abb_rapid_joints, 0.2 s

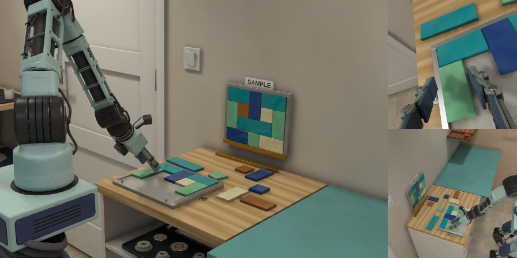R joints -54 43 -32 131 -7 -30 -130, 534 189 57, 67 14 -73, -2 -98 -20, 54. Torso joints 378. Base. Camera -573 -982 640, 72 63 -28, 66 -75 2
MoveAbsJ [-54.4,43.0,-31.8,130.8,-6.7,-30.0,-129.6], vmax, fine, tool0;
g_MoveTo 54.2;
Set_torso [377.6];
Set_base [0.0,0.0,0.0];

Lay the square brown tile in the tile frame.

MoveAbsJ [-49.4,41.5,-31.5,127.4,-12.4,-26.4,-129.3], vmax, fine, tool0;
